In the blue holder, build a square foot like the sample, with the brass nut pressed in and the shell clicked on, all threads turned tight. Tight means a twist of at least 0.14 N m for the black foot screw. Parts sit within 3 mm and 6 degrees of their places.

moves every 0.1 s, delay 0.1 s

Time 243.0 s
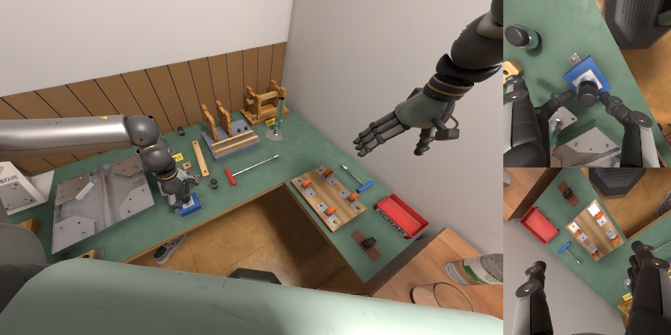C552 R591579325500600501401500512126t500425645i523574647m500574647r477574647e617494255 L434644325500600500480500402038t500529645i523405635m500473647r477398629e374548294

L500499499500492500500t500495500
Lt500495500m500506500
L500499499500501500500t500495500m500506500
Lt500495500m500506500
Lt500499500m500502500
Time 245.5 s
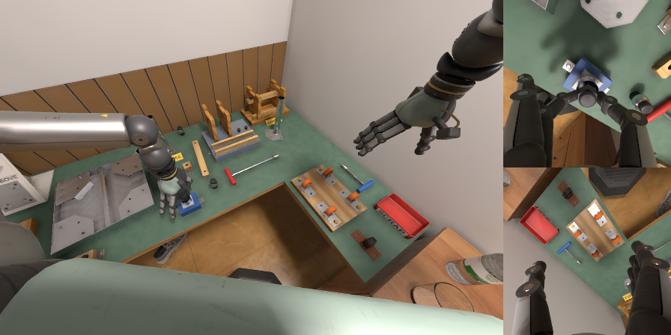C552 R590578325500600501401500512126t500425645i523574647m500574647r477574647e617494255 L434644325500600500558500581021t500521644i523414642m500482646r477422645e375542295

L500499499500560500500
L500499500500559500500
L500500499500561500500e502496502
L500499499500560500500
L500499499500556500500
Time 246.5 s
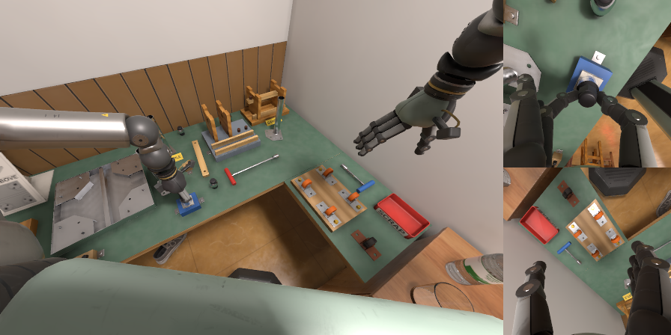C552 R591578325500600501401500512126t500425645i523574647m500574647r477574647e617494255 L434644324500600500575500434021t500521644i523414642m500482646r477422645e376539295

Lt500496499i500499500m500506498
L500499499501499500500t500501500m500499500
L500499499501496500500
L500499499500483500500t500501500e502498502
L500500499500468500500t500501500i500499500m500499500
L501499500500454500500t500503500i500498499m500497500r500498499
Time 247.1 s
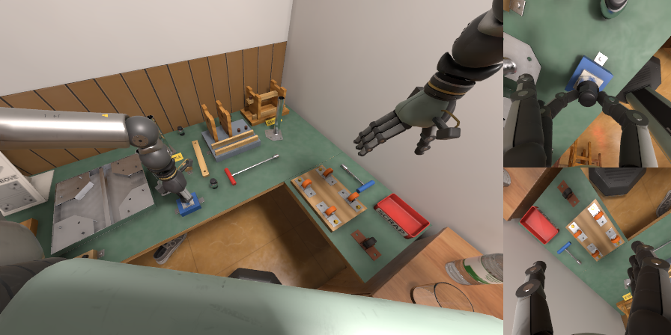C552 R591579325500600501401500512126t500425645i523574647m500574647r477574647e617494255 L434644324500600500586500449025t500523645i523415642m500480647r477422645e376540295

L500499499500445500500t500507500i500493495m500492500r500491495e499503500
L500499500500441500500t500507500i500488492m500492500r500486492
L500500499500441500500t500507500i500489492m500495500r500482488
L500500499500440500500t500502500i500491493m500499500r500487491e499503500
L500499499501439500500t500499500i500493494r500489492
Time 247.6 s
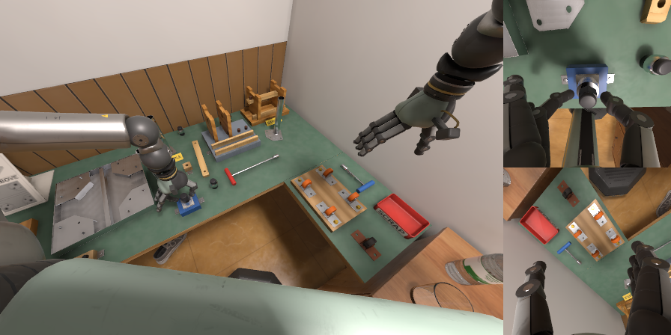C552 R591579325500600501401500512126t500425645i523574647m500574647r477574647e617494255 L434644325500600500588500548041t500531645i523404635m500472647r477407637e376542295

L501499499500440500500r500493495
L501499499500441500500t500498500i500496497r500495496e500502501
L500499500500441500500
L500499499500440500500i500499499
L500500499500439500500r500498498e502501502
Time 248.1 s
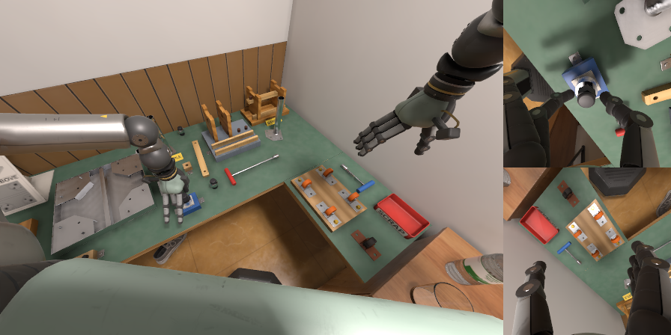C552 R591579325500600501401500512126t500425645i523574647m500574647r477574647e617494255 L434644325500600500494500600039t500529645i523398630m500473647r477399631e375543294

L500500499500440500500i500498498
L500499500500440500500
L500499499500441500500
L500499499500440500500e501502501
L500499498500440500500r500497497
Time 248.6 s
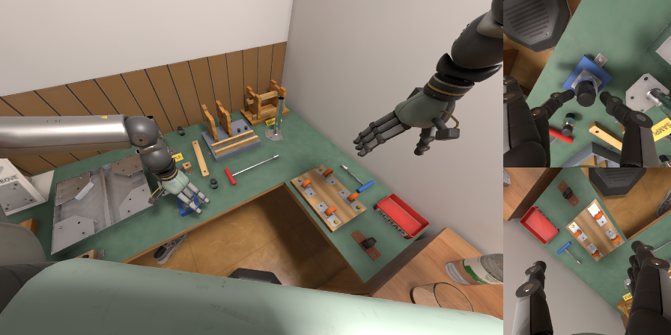C552 R591579325500600501401500512126t500425645i523574647m500574647r477574647e617494255 L434645325500600500407500538038t500529645i523399631m500473647r477400631e374545294

L500499499500441500500
L500500499500441500500e500502501
L500499499500441500500
L500499499500440500500
L500500499500440500500e500501501
